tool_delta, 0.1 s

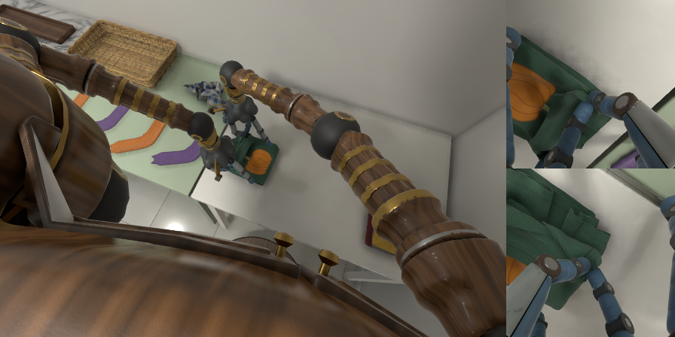R -31 855 553, 13 98 -14, 61 3 79, 0, tips 0 -14 179, 118 0 176, 1 5 180, -122 0 175. L -99 854 392, 19 98 1, -59 12 -80, 0, tips 0 9 180, 117 0 176, -1 -10 180, -125 0 174. Base. Camera 916, 0 91 41, 100 0 0

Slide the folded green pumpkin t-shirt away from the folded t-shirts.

R502501500501500500516t500494499i520500489m499516500r479500485 L498503501499501501514t500512499i521500487m501491498r483500487 B500500500
